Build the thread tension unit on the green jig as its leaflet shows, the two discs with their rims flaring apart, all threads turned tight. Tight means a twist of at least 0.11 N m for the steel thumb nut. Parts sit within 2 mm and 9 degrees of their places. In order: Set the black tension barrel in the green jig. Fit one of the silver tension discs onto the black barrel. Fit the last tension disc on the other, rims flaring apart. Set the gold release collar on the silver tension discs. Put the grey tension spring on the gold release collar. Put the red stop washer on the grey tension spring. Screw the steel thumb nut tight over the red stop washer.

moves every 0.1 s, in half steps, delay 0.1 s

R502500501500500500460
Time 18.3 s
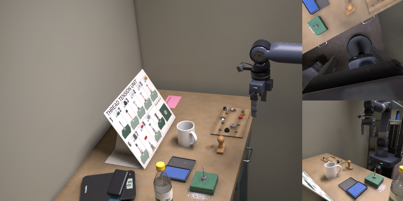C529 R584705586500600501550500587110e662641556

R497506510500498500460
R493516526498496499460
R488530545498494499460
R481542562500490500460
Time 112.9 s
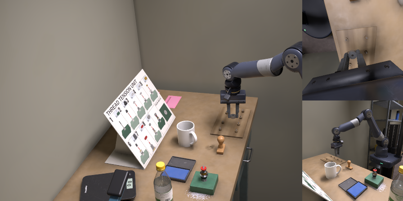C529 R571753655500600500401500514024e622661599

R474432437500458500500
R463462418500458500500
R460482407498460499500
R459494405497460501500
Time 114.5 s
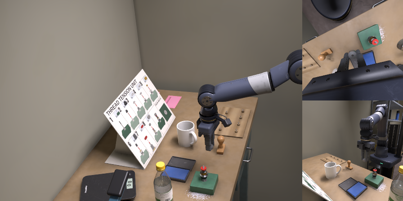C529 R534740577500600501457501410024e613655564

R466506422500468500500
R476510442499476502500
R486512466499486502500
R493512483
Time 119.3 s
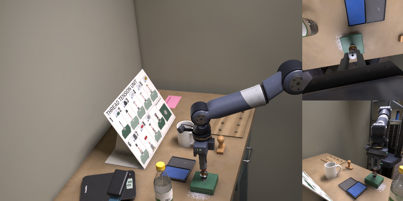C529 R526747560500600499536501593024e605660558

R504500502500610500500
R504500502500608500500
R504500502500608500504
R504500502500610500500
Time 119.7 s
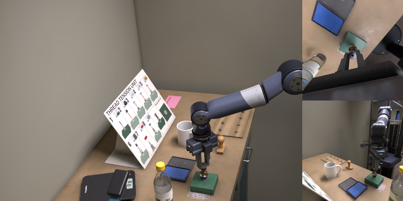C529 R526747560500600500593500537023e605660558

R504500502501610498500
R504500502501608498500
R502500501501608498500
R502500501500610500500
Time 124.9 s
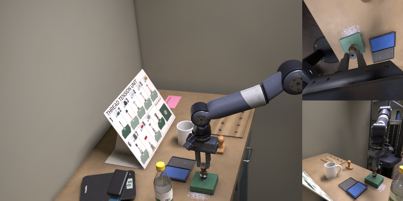C529 R526747560500600500413500550025e605660557

R504498502501602498500
R504498502501602498500
R504498502500602500500
R504498502500602500500
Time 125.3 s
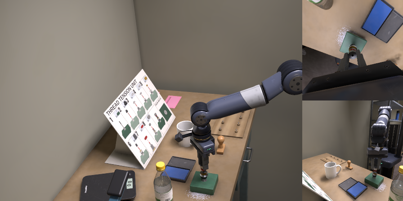C529 R526748560500600500473500596025e605660557

R504498502501602498500
R504498502501602498500
R504498502503604499500
R504498502502604501500
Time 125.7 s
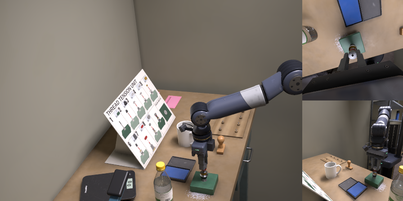C529 R526748560500600500549500587025e605660558

R504498502500602500500
R504498502500602500500
R504498502500602500500
R502498501501602498500
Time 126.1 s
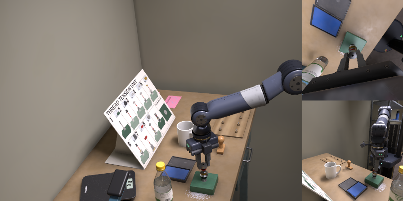C529 R526748560500600500596500528024e605660557

R502498501501604498500
R502498501500604500500
R502498501500602500500
R502498501500602500500
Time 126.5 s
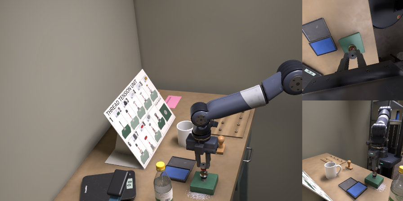C529 R526748560500600500588500452024e605660558

R502498501502600501500
R502498501502586501500
R502498501500564500510
R502498501500510500507
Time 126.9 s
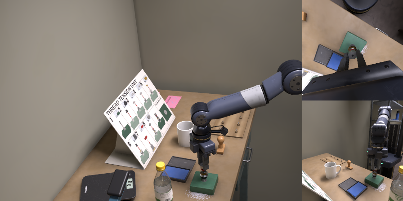C529 R526748560500600500534500406024e605660557

R504498502500456500500
R504498502500422500500
R502498501500404500500
R503500499499398502500
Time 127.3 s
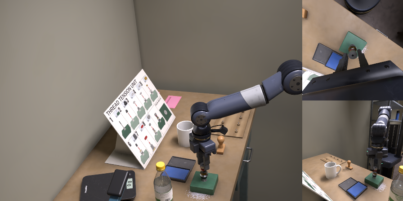C529 R526747560500600500552500415031e605660557

R504500500499398502500
R504498502500398500500
R502498501500396500500
R502498501498398499500
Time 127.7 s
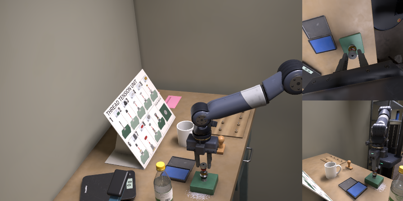C529 R526748560500600500597500476031e605660557

R502498501497398501500
R502498501499398502500
R504498502500396500500
R504498502500398500500
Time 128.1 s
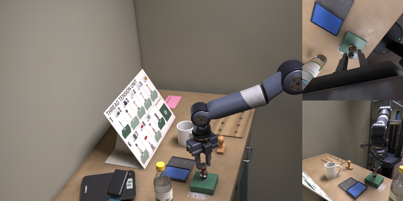C529 R526748560500600500586500551031e605660557

R502498501499400502500
R502498501499398502500
R502498501500396500500
R502498501500398500500
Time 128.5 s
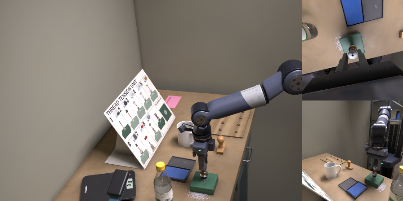C529 R526748560500600500525500597031e605660557

R502498501500398500500
R504498502500396500500
R504498500499396502500
R503498499497398501500
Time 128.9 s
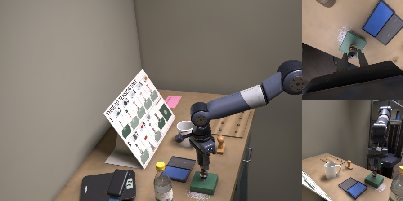C529 R526748560500600500449500586031e605660557

R502498501500398500500
R501500503500398500500
R504498502500398500500
R504498502499398502500
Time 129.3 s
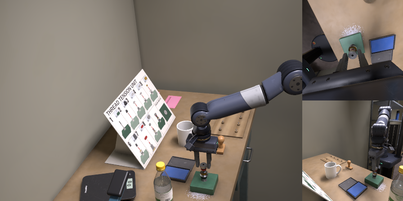C529 R526748560500600500403500525031e604660557

R503498499499398502500
R502498501500400500500
R502498501500400500500
R504498502499414502500
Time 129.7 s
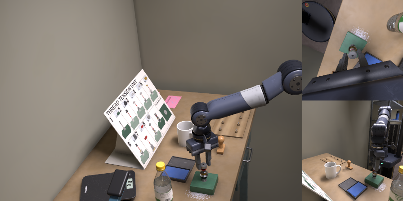C529 R526748560500600500413500450031e605660557

R504498502499432502500
R502498501500460500500
hold
hold
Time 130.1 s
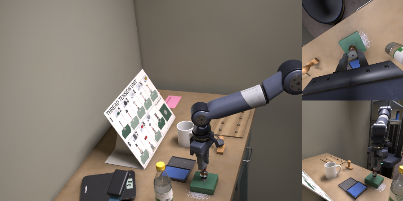C529 R526748560500600500448500415031e605660557

hold
R504498502500528500488
R504498502500560500500
R502498501500582500500
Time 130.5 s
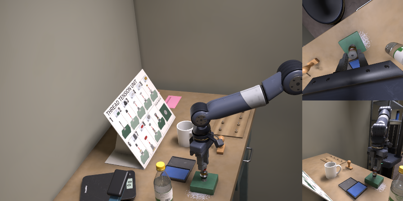C529 R526748560500600500441500419026e605660557

R504498502500596500500
R504498502500602500500
R504498502500602500493
R504498502500604500504
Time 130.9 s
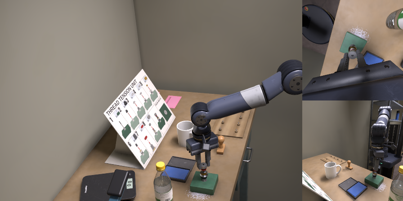C529 R526748560500600500403500474025e605660557

R504498502501602498500
R504498502501604498500
R502498501501602498500
R502498501500604500500
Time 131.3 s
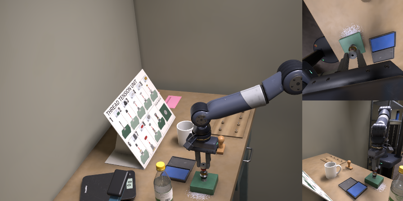C529 R526748560500600500413500550025e605660557

R502498501500602500500
R502498501500602500500
R504498502500602500500
R504498502500602500500
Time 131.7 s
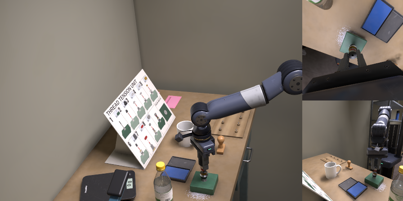C529 R526748560500600500474500597025e605660557

R504498502501602498500
R504498502501602498500
R504498502501602498500
R502498501500602500500
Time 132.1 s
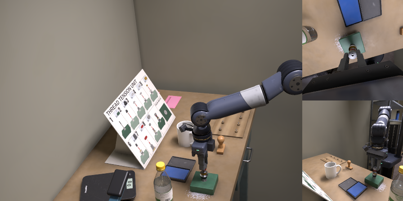C529 R526748560500600500549500587025e605660558

R504498502502602501500
R504498502503602499500
R504498502501602498500
R504498502500604500500
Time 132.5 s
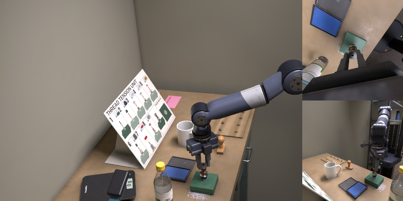C529 R526748560500600500596500528025e605660557

R504498502500604500500
R504498502500602500500
R504498502501602498500
R504498502501602498500
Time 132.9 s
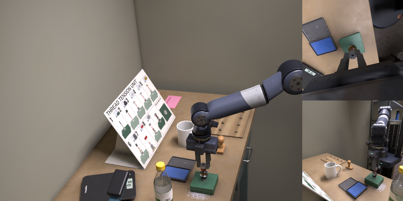C529 R526748560500600500588500452025e605660557

R504498502500600500500
R504498502500586500500
R504498502501564498510
R504498502500510500506
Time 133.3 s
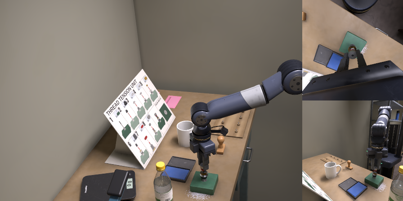C529 R526748560500600500534500406025e605660558

R502498501500456500500
R503498499500422500500
R503500499499404502500
R502498501499398502500
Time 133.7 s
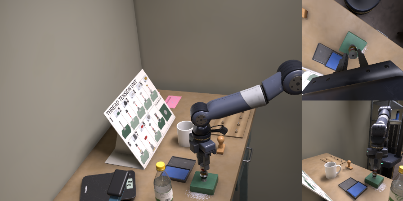C529 R526748560500600500553500415031e605660557

R502498501500398500500
R502498501500398500500
R502498501499398502500
R504498502499398502500
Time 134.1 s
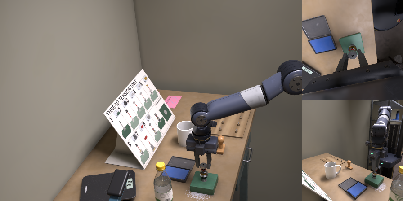C529 R526748560500600500597500476031e605660557

R504498502500398500500
R502498501500398500500
R502500501498396499500
R502498501498396499500
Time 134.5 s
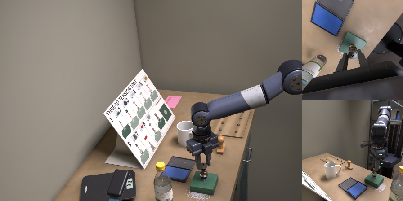C529 R526748560500600500586500551031e605660557

R502498501499398502500
R504498500499398502500
R504498500500398500500
R502498501500398500500
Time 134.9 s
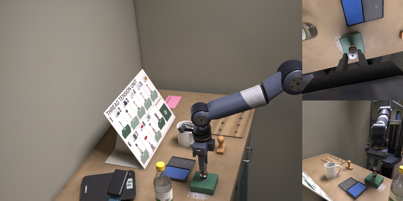C529 R526748560500600500524500597031e605660557

R502498501499398502500
R502498501499398502500
R504498502500398500500
R504500502500396500500
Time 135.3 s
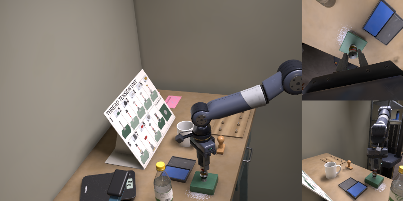C529 R526748560500600500450500586031e605660557

R502498501499398502500
R502498501499398502500
R502498501500398500500
R502498501500398500500
